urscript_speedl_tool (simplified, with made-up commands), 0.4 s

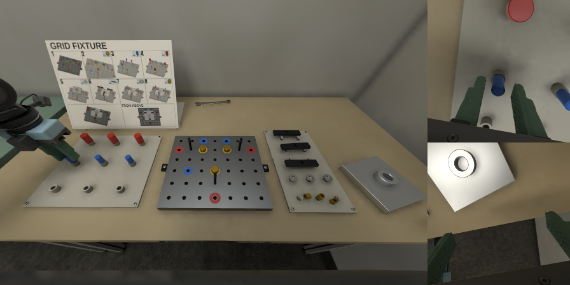R 522 249 108, -1 100 -1, 100 1 0, 110. L -435 340 252, 1 100 0, 100 -1 0, 33. Base. Head 0 48. Camera 384, 0 74 67, 100 0 0

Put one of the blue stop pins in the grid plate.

right: speedl(in_tool([0.000, 0.000, 0.000, 0.00, 0.00, 0.00]), a=5)
right: rq_move(0)
left: speedl(in_tool([0.000, 0.000, 0.020, 0.00, 0.00, 0.00]), a=5)
left: rq_move(180)
set_base([0.000, 0.000, 0.000])
set_head([0.00, 0.00])
